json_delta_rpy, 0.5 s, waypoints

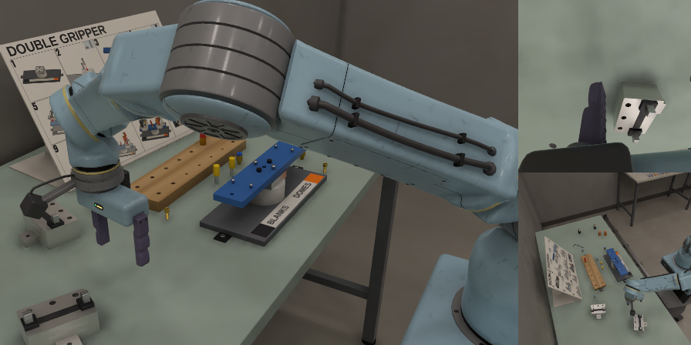R 611 135 86, 0 0 -100, -99 16 0, 72. Base. Camera 94 651 549, 41 -79 -45, -88 -47 2

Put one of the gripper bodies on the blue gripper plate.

{"arm": {"position": {"x": 24.4, "y": 102.2, "z": -12.9}, "rotation": {"roll": 0.1, "pitch": -0.3, "yaw": -19.0}}}
